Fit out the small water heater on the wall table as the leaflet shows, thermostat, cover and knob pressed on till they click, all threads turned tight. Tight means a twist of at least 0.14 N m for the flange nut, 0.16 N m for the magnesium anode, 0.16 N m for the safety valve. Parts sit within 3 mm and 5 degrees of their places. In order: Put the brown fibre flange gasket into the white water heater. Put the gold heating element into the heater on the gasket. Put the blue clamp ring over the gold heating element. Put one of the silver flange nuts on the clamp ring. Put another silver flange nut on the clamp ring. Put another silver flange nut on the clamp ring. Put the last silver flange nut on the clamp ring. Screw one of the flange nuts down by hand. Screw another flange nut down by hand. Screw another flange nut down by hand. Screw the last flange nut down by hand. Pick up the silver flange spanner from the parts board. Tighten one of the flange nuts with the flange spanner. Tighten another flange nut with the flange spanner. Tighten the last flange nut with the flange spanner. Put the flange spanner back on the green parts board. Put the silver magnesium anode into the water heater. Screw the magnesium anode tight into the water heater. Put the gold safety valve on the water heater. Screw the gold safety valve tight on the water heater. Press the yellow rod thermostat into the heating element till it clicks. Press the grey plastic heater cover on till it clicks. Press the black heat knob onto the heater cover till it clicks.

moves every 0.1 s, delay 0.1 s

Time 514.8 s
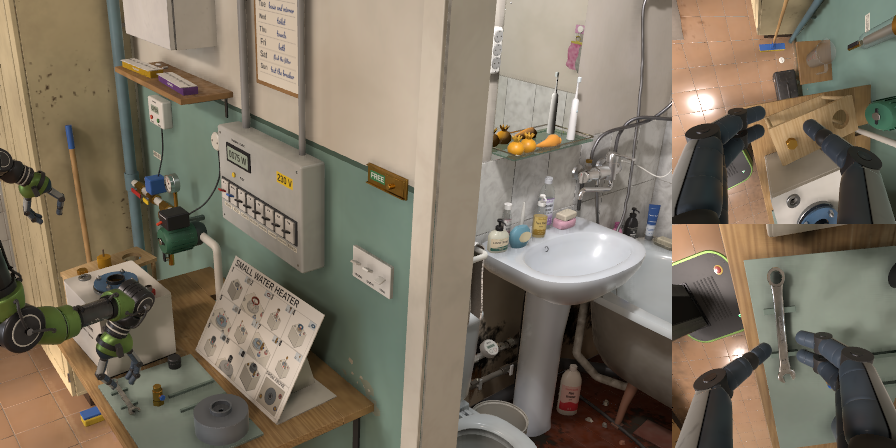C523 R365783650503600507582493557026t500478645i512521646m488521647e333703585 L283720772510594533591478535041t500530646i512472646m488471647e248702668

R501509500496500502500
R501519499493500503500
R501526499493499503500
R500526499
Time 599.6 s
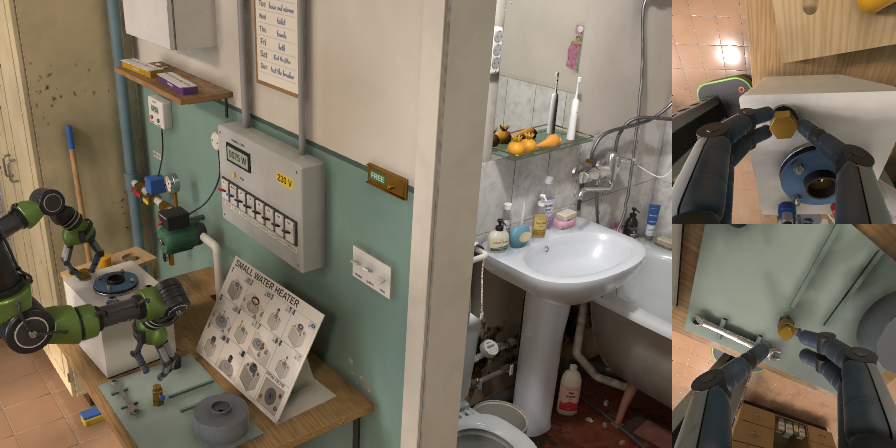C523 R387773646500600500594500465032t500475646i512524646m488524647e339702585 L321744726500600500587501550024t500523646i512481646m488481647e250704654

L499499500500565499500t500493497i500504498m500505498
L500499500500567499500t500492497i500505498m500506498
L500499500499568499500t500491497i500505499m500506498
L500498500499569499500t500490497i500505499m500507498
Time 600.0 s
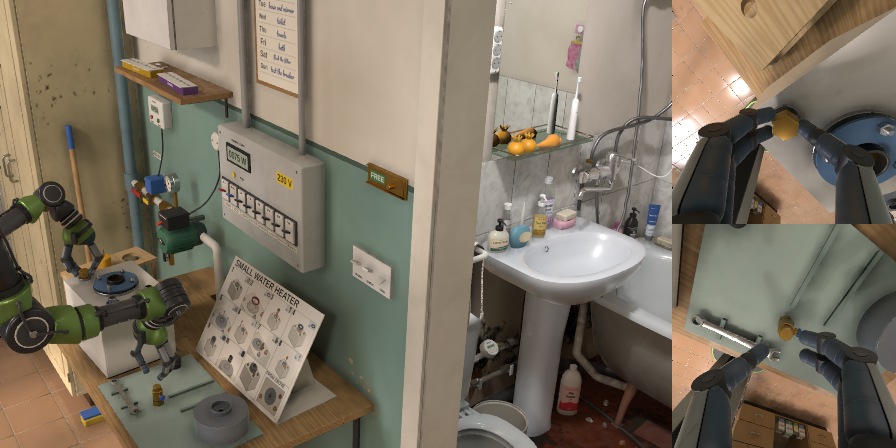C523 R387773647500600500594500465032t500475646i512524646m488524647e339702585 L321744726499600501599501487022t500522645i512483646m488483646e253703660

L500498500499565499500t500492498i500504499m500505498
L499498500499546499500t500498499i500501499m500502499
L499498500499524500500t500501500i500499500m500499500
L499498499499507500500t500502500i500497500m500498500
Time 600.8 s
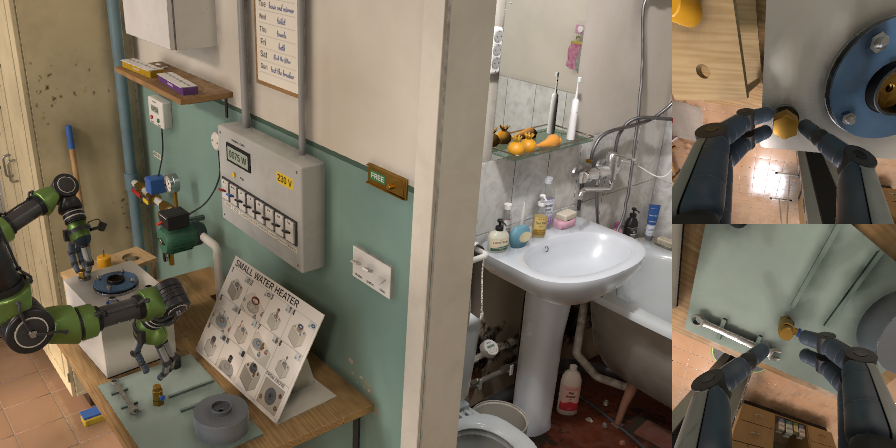C523 R387773647500600500594500465032t500475646i512524646m488524647e339702585 L321743726500600500567500426028t500525645i512480646m488479646e260700669

L499499498500436500500i500497500
L499499498501434500500
L499499498501434499500t500501501i500503501m500504501
L500499499501434499500i500503501
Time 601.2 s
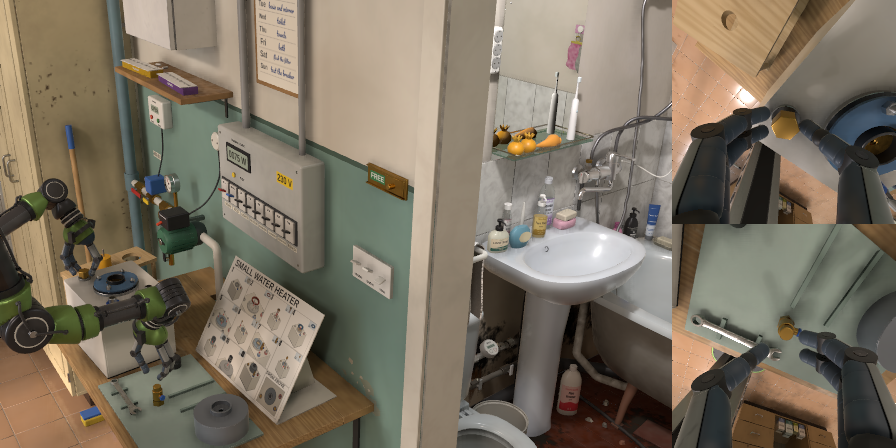C523 R387773647500600500594500465032t500475646i512524646m488524647e339702585 L321744726499600500599501483033t500526645i512477646m488476646e254703661

L500499499501437499500t500501500i500504500m500505500
L501499499501456499500t500499500i500501500m500501500
L501499499501480499500t500494498i500503499m500503498
L500499500501513499500t500497500i500503500m500503500
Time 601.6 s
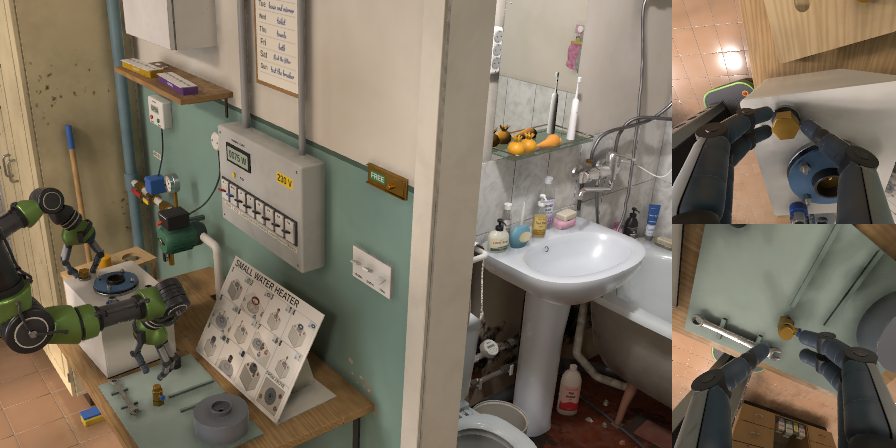C523 R387773646500600500594500465032t500475646i512524646m488524647e339702585 L321744726499600499587501549030t500527646i512480646m488480647e250704654

L499500499501540500500t500495500m500502500
L499500500500557500500t500499500i500500501
L499499500500565499500t500495499i500502499m500503499
L500499501500567499500t500491497i500506498m500507498
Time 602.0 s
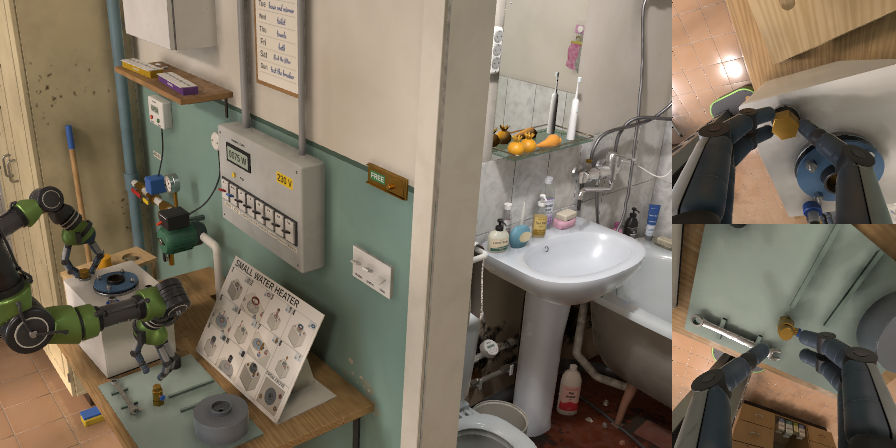C523 R387773647500600500594500465032t500475646i512524646m488524647e339702585 L321744726499600500597501523024t500523645i512482647m488482647e251703656

L500499500499568499500t500489496i500508497m500508497
L500499500499568499500t500491496i500505498m500506497
L499498499499565499500t500493498i500503499m500505498
L499498499499546499500t500498500i500501500m500502500
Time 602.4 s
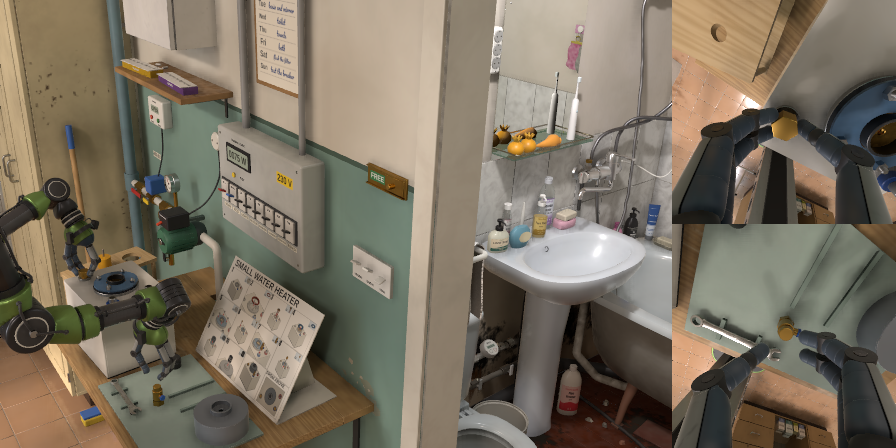C523 R387773647500600500594500465032t500475646i512524646m488524647e339702585 L321744726499600501587501451020t500521644i512486645m488483646e257702665

L499498499499524500500t500501500i500498500m500499500
L499498499499507500500t500502500i500497500m500498500
L498498499500499500500t500504500i500496500m500496500
L498499499500497500500i500496500
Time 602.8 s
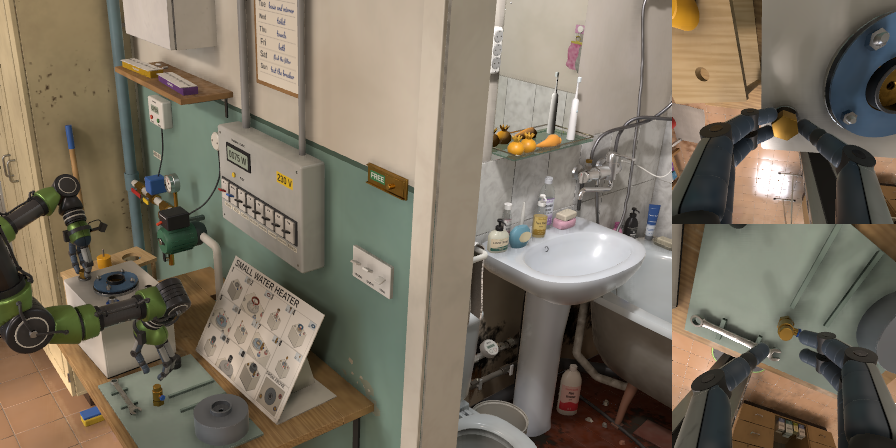C523 R387773647500600500594500465032t500475646i512524646m488524647e339702585 L321744726500600500562500422023t500523645i512484645m488482646e260700670

hold
Lt500500501i500495501m500496500
L500499500i500495501m500496500
hold
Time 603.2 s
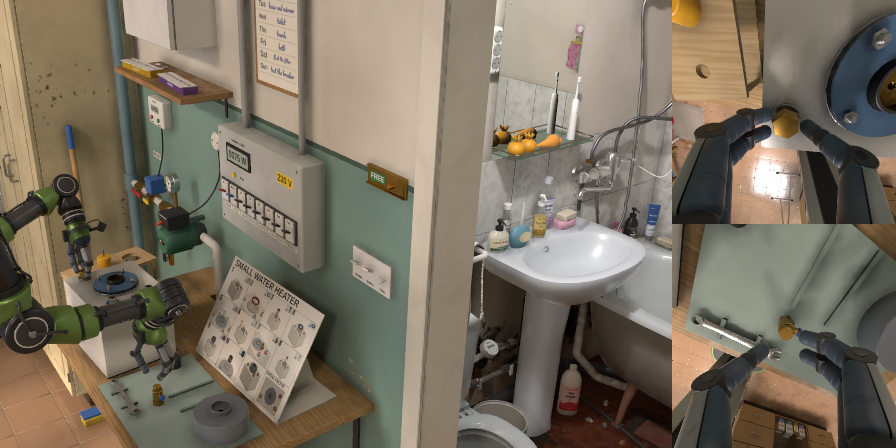C523 R387773646500600500594500465032t500475646i512524646m488524647e339702585 L321744726500600500564500423030t500526645i512480645m488479646e260700670

hold
L500499499500480500500
L500499498500459500500i500499500
L500500498500442500500
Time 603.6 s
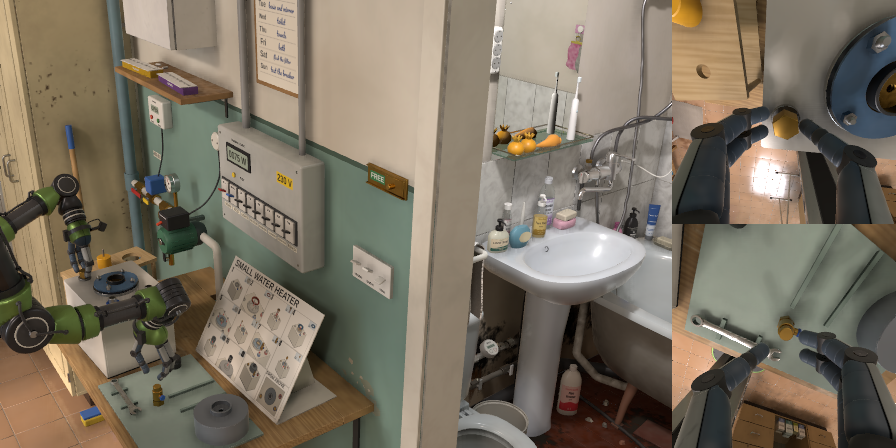C523 R387773647500600500594500465032t500475646i512524646m488524647e339702585 L321744727500600500567500426033t500526646i512476646m488476646e260700670

L499499498500436500500
L499499498501434499500
L499499498501434499500t500495499i500503500m500503500
L500499499501434499500t500494499i500504500m500504500
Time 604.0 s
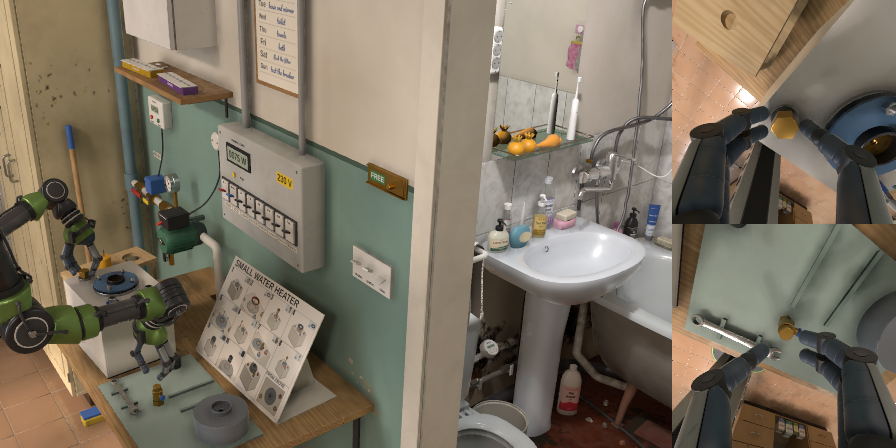C523 R387773646500600500594500465032t500475646i512524646m488524647e339702585 L321744726499600499599501483033t500526646i512475646m488475646e254703661

L501499499501438499500t500494500
L501499499502456499500t500501500i500504500m500504500
L500499499502480499500t500499500i500499500m500499500
L499499500501513499500t500496499i500501500m500502500
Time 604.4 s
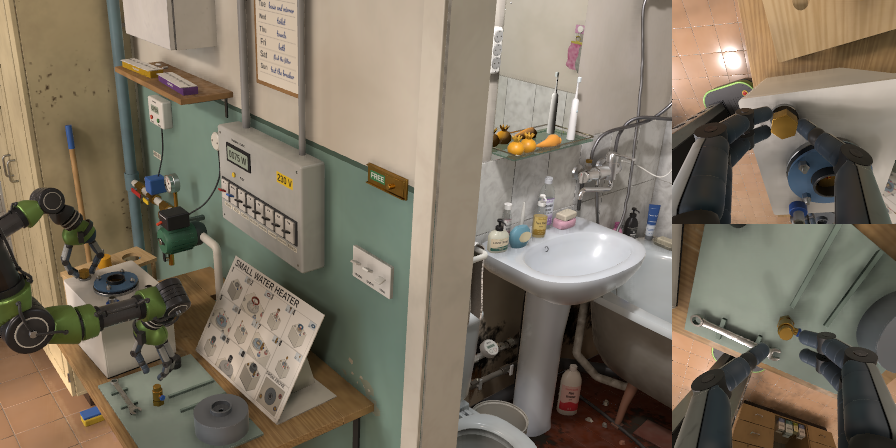C523 R387773646500600500594500465032t500475646i512524646m488524647e339702585 L321744726499600499588501548025t500522646i512479646m488479646e250704654

L499499500500540500500t500490497i500505499m500505499
L499499500500557500500t500486495i500510497m500510497
L499499500500565500500
L499499500500568499500t500487495
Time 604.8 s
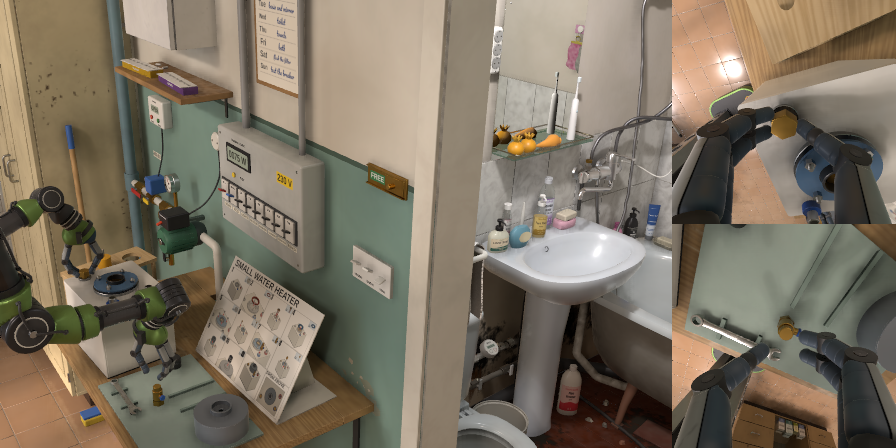C523 R387773647500600500594500465032t500475646i512524646m488524647e339702585 L321744726499600500597501523021t500520645i512482646m488481646e251703656

L499499500499569499500i500507498
L499499500499569499500
L499499500499565499500t500490497i500505499m500506498
L499498500499546499500t500497499i500502499m500502499
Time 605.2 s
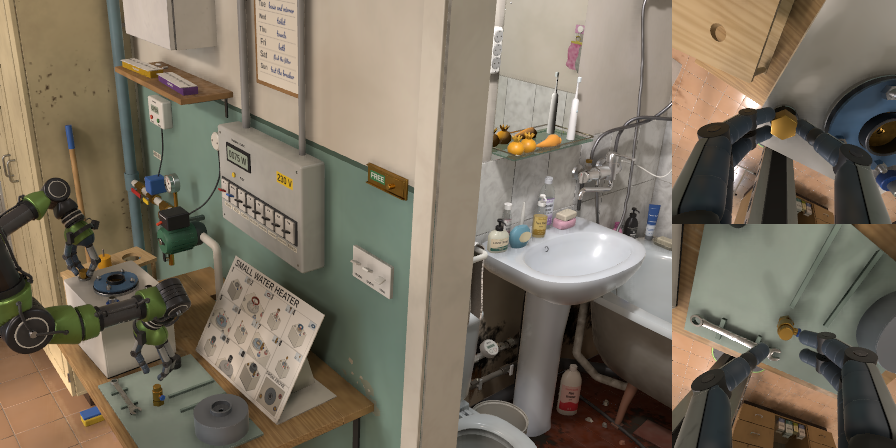C523 R387773646500600500594500465032t500475646i512524646m488524647e339702585 L321744726499600501587501451020t500520645i512482646m488481646e257702665

Lt500501500i500499500m500499500
L499499500499508500500t500502500i500498500m500498500
L499499500499496500500t500503500i500497500m500497500
L499499499500477500500i500496500m500497500
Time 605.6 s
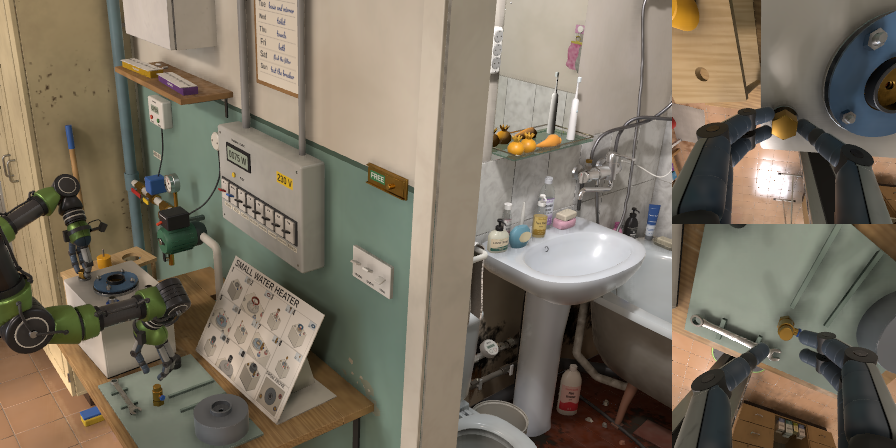C523 R387773647500600500594500465032t500475646i512524646m488524647e339702585 L321744726500600500562500421024t500522645i512481646m488480646e260700670

L498499499500458500500t500502500i500497500
L498499499500443500500
L499499498500436500500m500499500
L499499498500434499500
